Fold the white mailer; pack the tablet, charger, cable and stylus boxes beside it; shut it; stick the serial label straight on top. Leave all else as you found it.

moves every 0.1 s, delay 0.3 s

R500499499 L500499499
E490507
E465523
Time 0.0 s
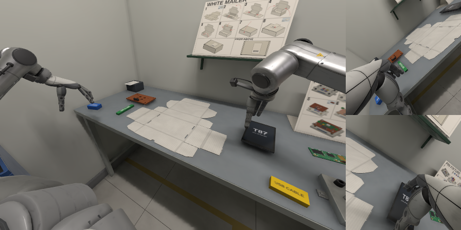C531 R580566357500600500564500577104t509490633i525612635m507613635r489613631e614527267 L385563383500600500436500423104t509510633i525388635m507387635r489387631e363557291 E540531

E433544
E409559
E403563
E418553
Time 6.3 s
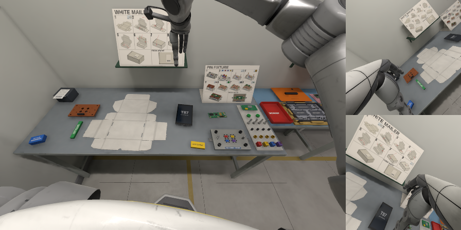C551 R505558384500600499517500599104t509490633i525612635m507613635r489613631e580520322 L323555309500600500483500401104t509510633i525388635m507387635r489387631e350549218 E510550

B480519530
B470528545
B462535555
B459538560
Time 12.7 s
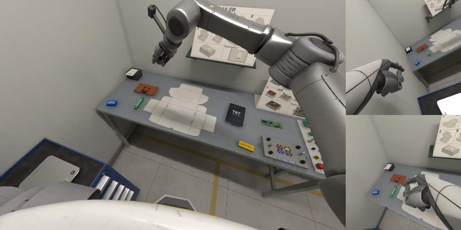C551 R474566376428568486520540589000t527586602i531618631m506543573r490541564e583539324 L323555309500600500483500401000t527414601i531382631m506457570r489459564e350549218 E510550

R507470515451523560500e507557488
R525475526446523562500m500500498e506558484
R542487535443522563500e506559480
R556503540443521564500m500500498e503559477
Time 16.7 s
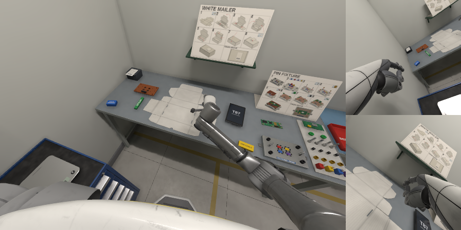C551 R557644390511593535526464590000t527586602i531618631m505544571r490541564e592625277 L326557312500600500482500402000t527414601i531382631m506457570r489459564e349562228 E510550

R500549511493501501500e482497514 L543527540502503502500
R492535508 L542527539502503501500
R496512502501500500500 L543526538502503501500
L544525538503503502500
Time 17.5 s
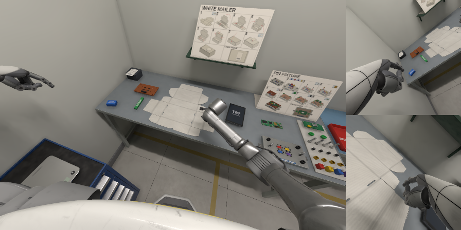C551 R570671392505600498529500596000t527586602i531618631m505544571r490541564e591619285 L363581348493600501474499403000t527414601i531382631m506457570r489459564e348563242 E510550

Re498499502 L543526539503503501500e506486545
L541525537503502501500e510510548
L541524537503502501500e515538549
R500499499 L542526539503503501500e522551552
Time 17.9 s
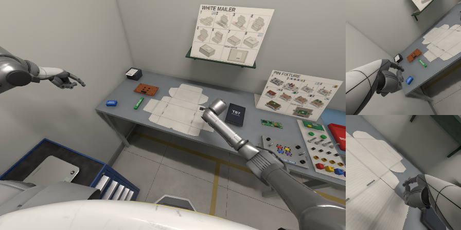C551 R570671392505600499529500596000t527586602i531618631m505544571r490541564e590619285 L382593366489599502470499405000t527414601i531382631m506457570r489459564e348553258 E510550

L544526540503504502500
L545526540502503502500
L545526539502503502500
L545526539502503502500
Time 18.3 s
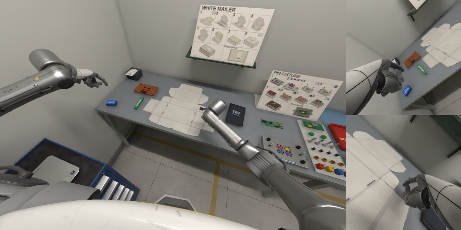C551 R570671392505600499529500596000t527586602i531618631m505544571r490541564e590620285 L399605383487599504467500406000t527414601i531382631m506457570r489459564e354563280 E510550

L544527540502503502500
L543527539502503502500
L544527539503503502500
L544527539503503503500
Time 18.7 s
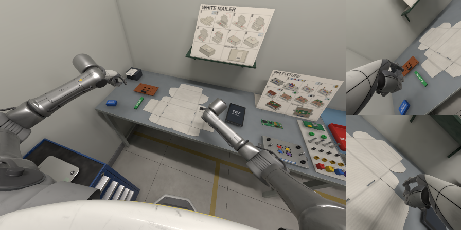C551 R570671392505600499529500596000t527586602i531618631m505544571r490541564e590620284 L418616401484599506462500407000t527414601i531382631m506457570r489459564e369580301 E510550

L543528539502503503500
L542532537502503502500
L540537533502502502500
L534545524
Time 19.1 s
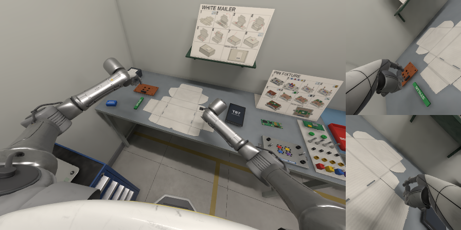C551 R569671392505600499529500596000t527586602i531618631m505544571r490541564e590620284 L437629419481598508458499409000t527414601i531382631m506457570r489459564e390588317 E510550

L528554515503501501500
L521560506
L516562500
L509545497
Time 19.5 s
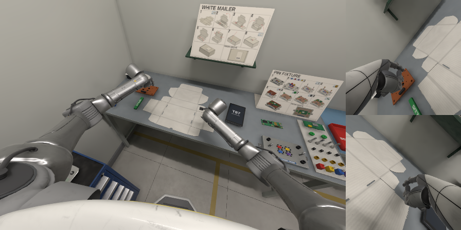C551 R569671392505600499529500596000t527586602i531618631m505544571r490541564e590620284 L453645434479597509456498410000t527414601i531382631m506457570r489459564e413593327 E510550

L503519497501500500500
hold
hold
hold
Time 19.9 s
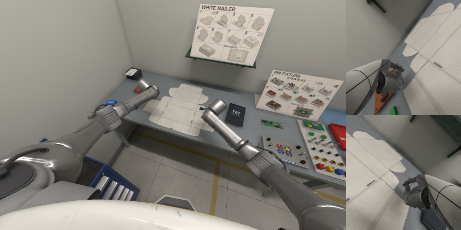C551 R569671392505600499529500596000t527586602i531618631m505544571r490541564e590620284 L461669436478597511455500411000t527414601i531382631m506457570r489459564e429600328 E510550

hold
hold
hold
hold
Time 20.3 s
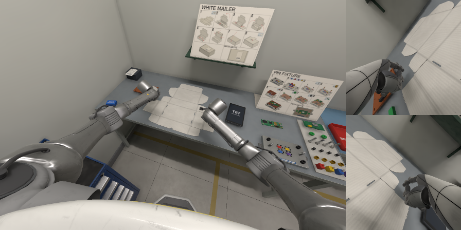C551 R569671392505600499529500596000t527586602i531618631m505544571r490541564e590620284 L461670436478597511455500411000t527414601i531382631m506457570r489459564e430601327 E510550

L499498496
hold
hold
L501498498
hold
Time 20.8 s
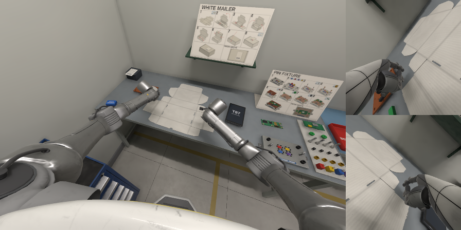C551 R569671392505600499529500596000t527586602i531618631m505544571r490541564e590620284 L460670435478597511455500411000t527414601i531382631m506457570r489459564e429601327 E510550

R500500499 L501500498
R500507499 L500507498
R500515498 L500514499
R500519498 L500517499
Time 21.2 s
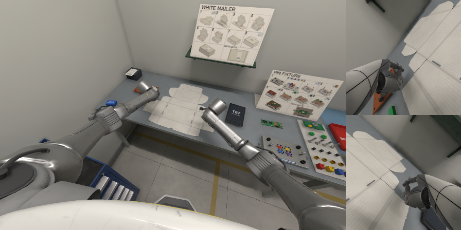C551 R569671392505600499529500596000t527586602i531618631m505544571r490541564e590620284 L461670435478597511455500411000t527414601i531382631m506457570r489459564e429601327 E510550

R500519499 L502517498
R500515498 L501515498
R499511498 L501511496
R494506496 L503505490
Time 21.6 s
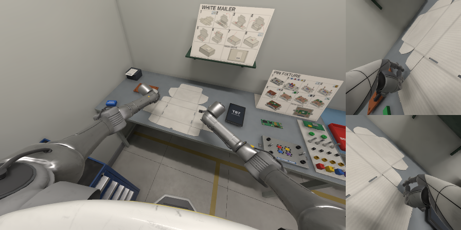C551 R569678392505600498529500596000t527586602i531618631m505544571r490541564e588621284 L461677436478597511455500411000t527414601i531382631m506457570r489459564e434602327 E510550

R488501492 L505500484500501500500
R488500489i500499501 L501500483499501498500
R492500488i500498501 L496500485498500497500
R494500487 L494500485497500496500i501502500e483502495
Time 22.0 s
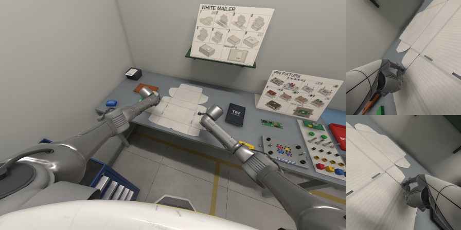C551 R567682390505600499529500596000t527586602i531620630m505544571r490541564e585623282 L462681433479597511454500411000t527414601i530380631m506457570r489459564e435605325 E510550

R495500485i501496502e504503493 L493500483497500495500e480502494
R494500482 L492500480497500494500i501504501e479504492
R494500480i501495502 L492500479496500493500
R494500479499499500500 L491500478496500493500i502504502
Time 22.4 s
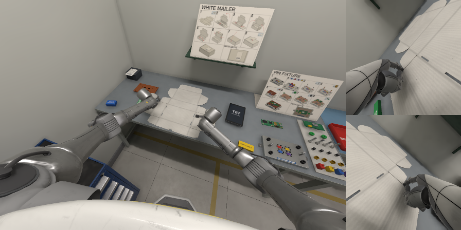C551 R564682386505600499529499596000t527586602i531621630m505544571r490541564e586625279 L461681428483598509454500411000t527414601i530380630m506457570r489459564e428607322 E510550

R493500479 L491500477496499494500
R493501479i500495502 L492500477i501504502
R493501478i500495502 L492500477i501505502
R492500478499499500500i500494502 L492500477i500505502
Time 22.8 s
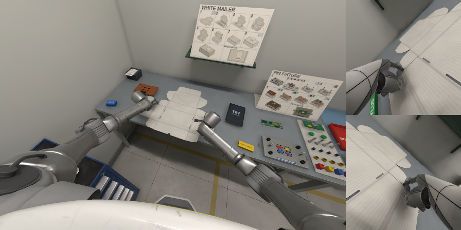C551 R561682378505600499529499596000t527586602i531620631m505544571r490541564e588628273 L457682419493600504455501411000t527414601i531380630m506457570r489459564e416610317 E510550

R492500478 L492501477499500500500i500505502
R493501479i501494502 L493501477i500505502
R494501480499499500500e504503490 L493501478i500506502
R494501482 L493501480
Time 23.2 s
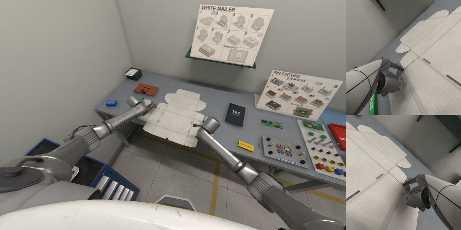C551 R558682369505600499529499596000t527586602i531619631m505544571r490541564e588631267 L454682410495600503456501410000t527414601i532380631m506457570r489459564e407613309 E510550

R495500484 L494501482
R496500485 L495501485i500506502
R496501487 L496500487499500500500
R498501492 L498500492
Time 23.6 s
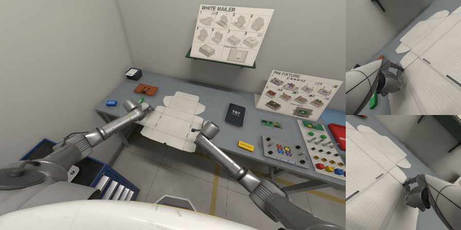C551 R555682362505600500528499596000t527586602i531619631m505544571r490541564e590633261 L451682401495600503456501410000t527414601i531381631m506457570r489459564e400615302 E510550

Ri500496501 L499501496
hold
hold
hold
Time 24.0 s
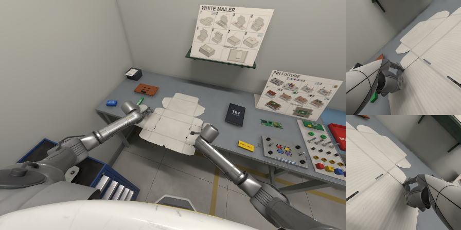C551 R554682358505600499528499596000t527586602i532618631m505544571r490541564e590635257 L449682397496600503456501410000t527414601i531382631m506457570r489459564e397616298 E510550

L500500499
R501500499e502504503 Le499501505
Re503508504 Le497505505
R501499499499499500500i499496501e503511505 Le497508504
Re502512505 Le496509504
Re502515506 L500499498e495510505
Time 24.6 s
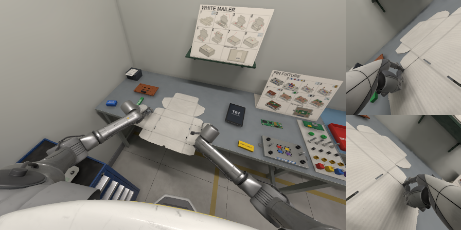C551 R554681358505600499528499596000t527586602i531618631m505544571r490541564e590635258 L449681397496600503456501410000t527414601i531382631m506457570r489459564e396615298 E510550

Ri500496502e502516506 Li500504501e495511505
Ri500496502e502516507 Le496512506
R500500499i500497502e502516508 Le496511506
Re501516508 Le496511506
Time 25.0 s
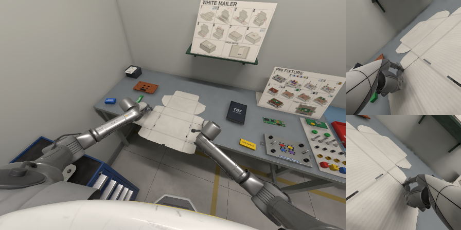C551 R554675358505600499527499596000t527586602i531618631m505544571r490541564e591634259 L449674397496600503456501410000t527414601i531382631m506457570r489459564e394613299 E510550

Re501515507 Le497510506
Ri500498500e501512507 L501500500e498508506
Re501510506 Le499507506
R501501499e500507505 Le499505504
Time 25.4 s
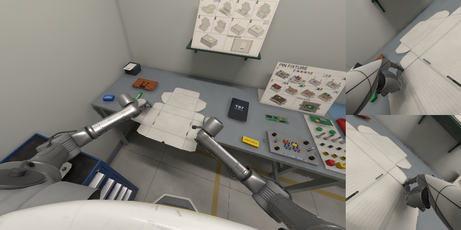C551 R554666358505600500527499596000t527586602i531618632m505544571r490541564e592633261 L449666397496600503456501410000t527414601i531382631m506457570r489459564e391610300 E510550

Re500504504 L500500498
Ri501498501
hold
Li501504502
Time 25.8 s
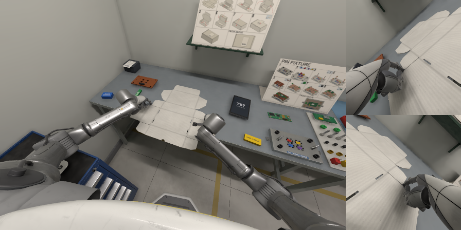C551 R554660358505600499527499596000t527586602i531618631m505544571r490541564e593632262 L449660397496600503456501410000t527414601i531382631m506457570r489459564e389608301 E510550

hold
hold
R491486495499499501500 L496494506493501495500i501503501
R480474488499497502500 L492488513486502489500
R470480482500494504500i501500500 L492487516483503485500i500501500
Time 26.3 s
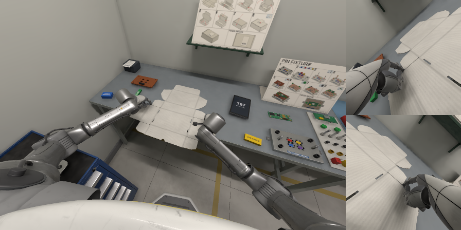C551 R554660358505600499527499596000t527586602i531618631m505544571r490541564e593632263 L449659397496600503456501410000t527414601i531382631m506457570r489459564e389607301 E510550

R465493476500491505500i500502499 L495490516482503483500i499498499
R464499472500489505500 L498492516481503483500i499497499
R465500473500489506500e495506489 L500494515482504483500
R466501474500490506500e496505490 L500500513484503484500
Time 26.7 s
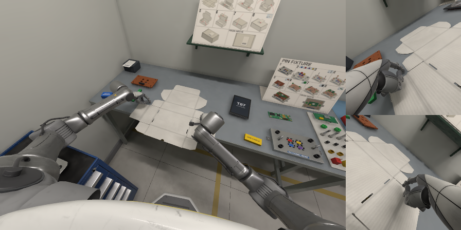C551 R544653352501600499521500598000t527586602i532617632m505544571r490541564e590633263 L447656402513598482453490412000t527414601i532384632m506457570r489459564e389600308 E510550

R468501476500490506500 L501507510486502487500
R467501475500490506500 L502506505491501492500
R465501474500490506500 L502502500
R464501473500490506500
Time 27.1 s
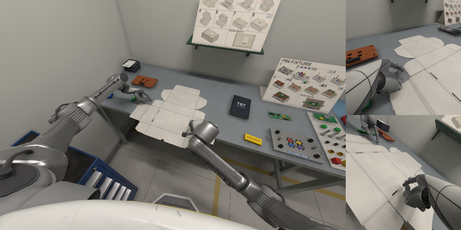C551 R528653340494600499505501600000t527586602i531618631m505544571r490541564e587636257 L447656407534583457444481419000t527414601i531382631m506457570r489459564e401593322 E510550

R464501473500489506500
R475509481500492504500
R489519493
R497525499
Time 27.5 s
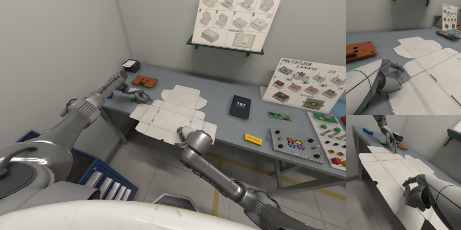C551 R511654329486599498489500599000t527586602i531618631m505544571r490541564e583638252 L448657408538579452443479421000t527414601i531382631m506457570r489459564e410590328 E510550

R499526499500500501500e503501493
R499519499 L509498495
L519498491
R503485501500497500500 L517499491
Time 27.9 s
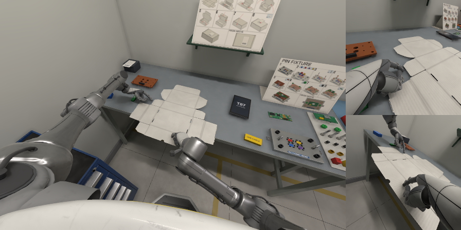C551 R506662326483599497484500599000t527586602i531619631m505544571r490541564e581640247 L448657408538579452443479421000t527414601i531382631m506457570r489459564e410590328 E510550

R507464506499493500500 L508500494
R511462519498488500500
R514472533496484500500
R517482543494481500500
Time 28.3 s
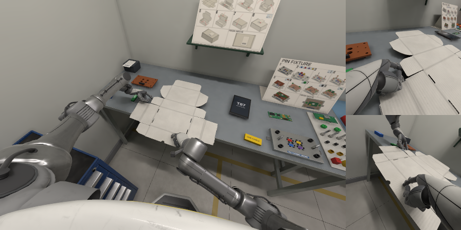C551 R507661327483599497481500598000t527586602i531619631m505544571r490541564e583640247 L453657406537579452443479421000t527414601i531382631m506457570r489459563e408593326 E510550

R518488547494480500500 Li501500500
R519491549494480501500
R519492549494481501500
R516504541495484501500 L501498498
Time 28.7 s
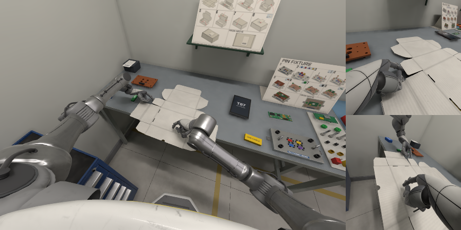C551 R513650341486598486457506590000t527586602i531619631m505544571r490541564e591631266 L454657405538579452443479420000t527414601i531382631m506457570r489459564e408593325 E510550

R512520529497489501500
R507526516499494501500
R503523505 Li501499499
R501514500 L506499493504494499500
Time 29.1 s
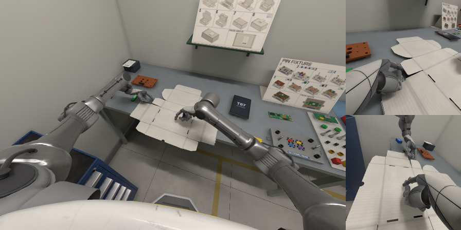C551 R520651360491596474435514575000t527586602i531619631m505544571r490541564e596615286 L454657405538579452443479420000t527414601i531382631m506457570r489459564e407593325 E510550

R501509497 L515499487508486498500
Ri497500500 L520491484508487497500
R500507498 L523481486505493498500i501501500
L526479489502497500500i501501501
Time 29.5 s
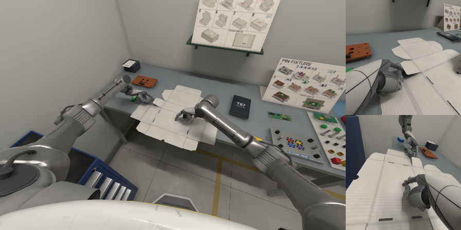C551 R520658364489596475432511573000t527586602i533619631m505544571r490541564e594615288 L455657404541581458449482416000t527414601i531381630m506457570r489459564e404595323 E510550

Ri497499501 L527480490i501502501
L530485489501500503500
L531490488503501506500i501500500
Ri496500501 L532497487504501509500
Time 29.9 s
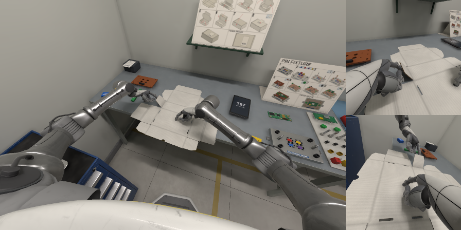C551 R521658364488596476432510573000t527586602i533619631m505544571r490541564e595616287 L466650399546583468458488410000t527414601i531381631m506457570r489459564e394600313 E510550

L532505488504500512500
Ri496500500 L530513489505500514500
Ri496502500 L526520490505501514500
Ri496501500 L516517493504501510500
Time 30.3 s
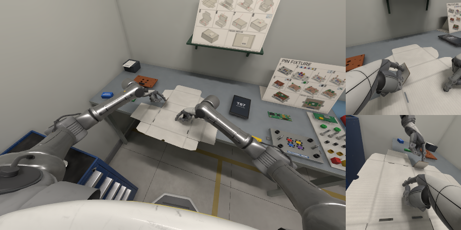C551 R521658364488596476432509573000t527586602i532618632m505544571r490541564e595616287 L479647395536589472459488410000t527414601i531381631m506457570r489459564e397601314 E510550

Ri495502499
Ri495500500 L500501500
Ri495502499
R500507499i495501499 Li499500500
